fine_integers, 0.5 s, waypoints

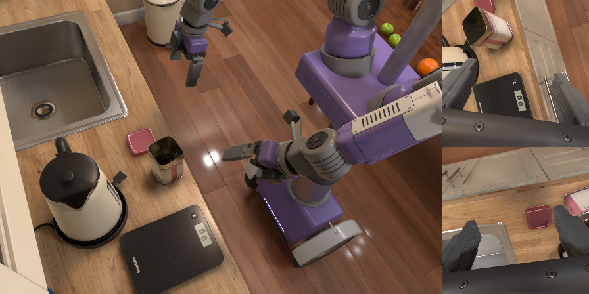R 515 -223 199, 20 0 -98, 0 100 0, 94. L 500 103 204, 34 -53 -78, -70 41 -58, 94. Camera 779 414 908, -30 -45 -84, -90 44 8
51470,-22298,19920,-6,29434,52,9400,50042,10277,20351,-13276,25824,-10210,9400

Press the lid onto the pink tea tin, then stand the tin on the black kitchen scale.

55040,-22072,16841,3,28456,37,9400,50963,4640,17107,-18241,20072,-14073,9400
